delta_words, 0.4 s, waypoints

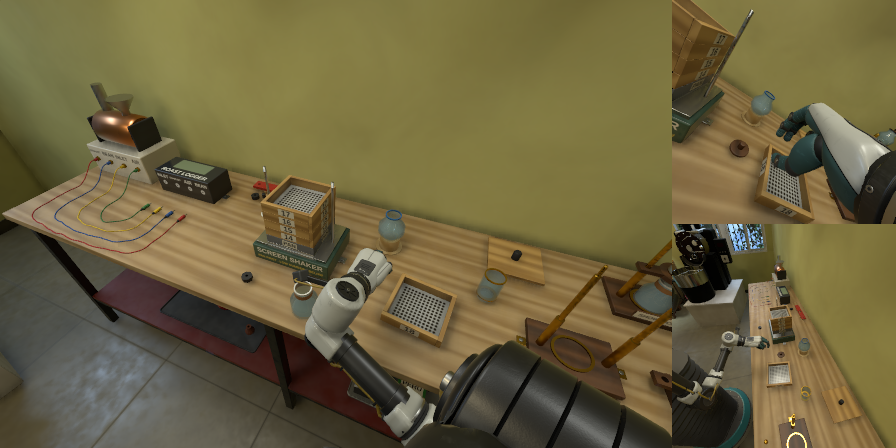R 85 568 479, 24 87 42, 42 -49 76, 26, tips 15 26 125, 24 67 126, 7 68 125, -10 40 66, -22 39 59. Base. Head -42 40. Camera 730, 0 65 76, 100 -1 0

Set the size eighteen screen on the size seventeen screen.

R right 111 down 104 near 65 tipnear 1 cw 2 tipleft 1 open 1t500500500m500500500r500500500l501500499
